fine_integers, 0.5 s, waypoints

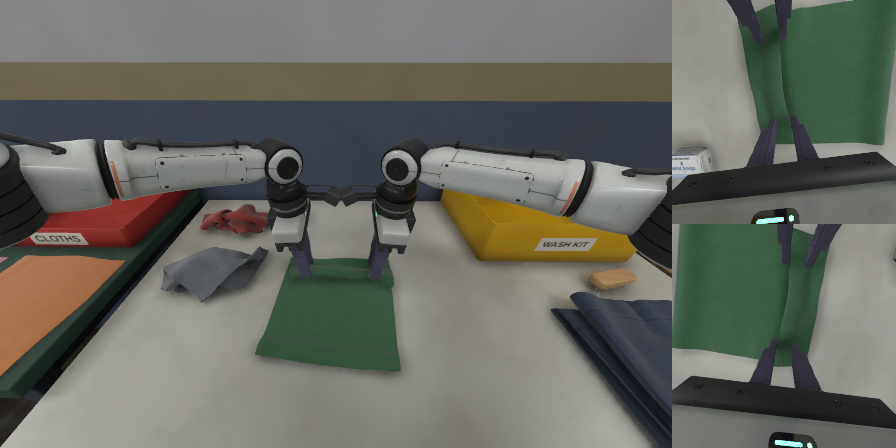R 557 -85 44, 10 9 -99, 99 -3 10, 27. L 561 67 43, 10 -9 -99, -99 3 -10, 27. Base. Head 0 36. Camera 158 0 448, 81 0 -58, 0 -100 0
55662,-8468,4420,22350,21839,2131,2666,56127,6694,4314,-21748,22497,-2123,2684,0,0,0,9,6209

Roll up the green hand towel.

54912,-8478,2622,22172,21806,2334,2666,55265,6777,2600,-21708,22299,-2319,2684,12,0,0,-3,6208
